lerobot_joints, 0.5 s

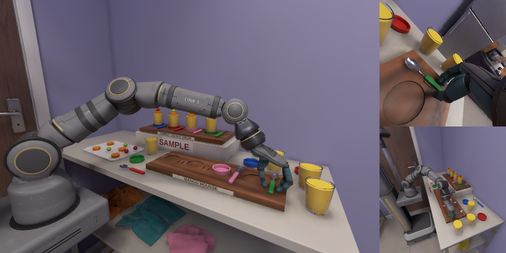R joints 26 53 -51 66 24 43 26, 372 -516 33, 0 0 -100, -1 -100 0, 21, tips 13 22 105, 20 56 105, 6 57 105. Torso joints 440. Base. Camera -98 -551 283, 83 51 -21, 52 -85 0
{"j1.pos": 25.7, "j2.pos": 53.1, "j3.pos": -51.4, "j4.pos": 66.1, "j5.pos": 23.9, "j6.pos": 42.9, "j7.pos": 26.1, "grip.pos": 27, "thumb_x.pos": 12.5, "thumb_y.pos": 22.4, "thumb_z.pos": 104.6, "index_x.pos": 19.8, "index_y.pos": 56.0, "index_z.pos": 105.3, "middle_x.pos": 5.6, "middle_y.pos": 56.8, "middle_z.pos": 104.7, "t1.pos": 439.8, "forward.pos": 0.0, "left.pos": 0.0, "turn_left.pos": 0.0}

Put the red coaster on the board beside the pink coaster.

{"j1.pos": 26.5, "j2.pos": 46.1, "j3.pos": -52.7, "j4.pos": 68.0, "j5.pos": 22.3, "j6.pos": 46.5, "j7.pos": 22.2, "grip.pos": 90, "thumb_x.pos": 12.5, "thumb_y.pos": -3.1, "thumb_z.pos": 104.7, "index_x.pos": 19.8, "index_y.pos": 81.8, "index_z.pos": 105.5, "middle_x.pos": 5.6, "middle_y.pos": 82.5, "middle_z.pos": 105.3, "t1.pos": 439.8, "forward.pos": 0.0, "left.pos": 0.0, "turn_left.pos": 0.0}
